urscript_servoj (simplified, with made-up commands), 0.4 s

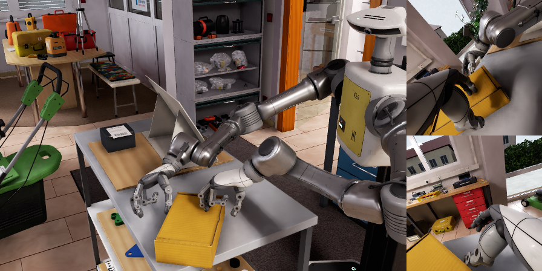R joints 68 7 -61 63 45 -33 85, 757 259 59, -8 76 -64, 99 10 0, 59, tips 12 13 134, 25 88 136, 7 88 135, -11 43 72. L joints 45 81 -58 137 33 -59 71, 563 286 77, 16 -4 -99, -97 20 -17, 59, tips 13 -14 134, 26 -88 135, 7 -90 135, -11 -44 71. Torso joints 666. Base. Camera 625 1207 692, -2 -92 -39, -100 3 -2
right: servoj([1.1927, 0.1307, -1.0721, 1.0947, 0.7884, -0.5750, 1.4787])
right: rq_move(111)
right: set_thumb([0.012, 0.013, 0.134])
right: set_index([0.025, 0.088, 0.136])
right: set_middle([0.007, 0.088, 0.135])
right: set_ring([-0.011, 0.043, 0.072])
left: servoj([0.7784, 1.4078, -1.0207, 2.3928, 0.5682, -1.0309, 1.2427])
left: rq_move(111)
left: set_thumb([0.013, -0.014, 0.134])
left: set_index([0.026, -0.088, 0.135])
left: set_middle([0.007, -0.090, 0.135])
left: set_ring([-0.011, -0.044, 0.071])
set_torso([0.666])
set_base([0.000, 0.000, 0.0000])

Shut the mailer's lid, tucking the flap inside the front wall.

right: servoj([1.2145, 0.1465, -1.0632, 1.1146, 0.7722, -0.6299, 1.4997])
right: rq_move(113)
left: servoj([0.8114, 1.4330, -1.0064, 2.3894, 0.6389, -1.0205, 1.2198])
left: rq_move(113)
left: set_thumb([0.012, -0.014, 0.134])
left: set_middle([0.007, -0.088, 0.135])
set_base([0.000, 0.000, -0.0001])
